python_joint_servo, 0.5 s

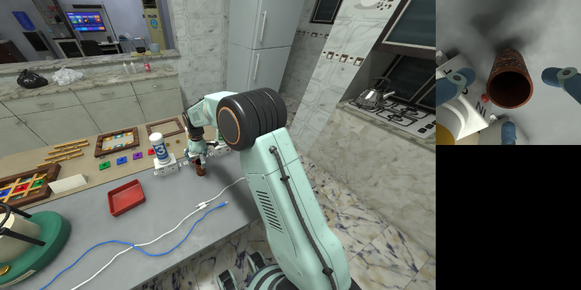R joints -5 31 84 -1 55 -115, 542 52 108, 0 0 -100, -51 86 0, 80, tips 0 -48 147, 42 24 147, -41 24 147. Torso joints 225. Base. Camera 50 175 678, 66 -31 -68, -42 -91 0
arm.servo_j([-0.093, 0.547, 1.460, -0.017, 0.967, -2.001])
arm.gripper.move(0.080)
arm.move_thumb(0.000, -0.048, 0.147)
arm.move_index(0.042, 0.024, 0.147)
arm.move_middle(-0.041, 0.024, 0.147)
torso.move(0.225)
base.move(0.000, 0.000, 0.000)

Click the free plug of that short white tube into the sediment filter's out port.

arm.servo_j([-0.094, 0.597, 1.489, -0.019, 0.886, -1.998])
arm.gripper.move(0.069)
arm.move_thumb(0.000, -0.042, 0.144)
arm.move_index(0.038, 0.022, 0.146)
arm.move_middle(-0.037, 0.021, 0.145)
